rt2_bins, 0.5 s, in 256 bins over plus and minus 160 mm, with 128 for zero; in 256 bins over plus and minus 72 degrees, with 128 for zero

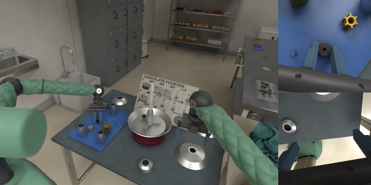R 553 -440 273, 0 0 -100, 0 -100 0, 110. L 732 185 25, -46 -19 -87, -39 92 0, 24. Base. Camera -77 -417 885, 79 29 -54, 36 -93 3

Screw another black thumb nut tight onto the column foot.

0 128 128 128 128 128 128 0 125 99 169 131 120 93 255 128 128 128
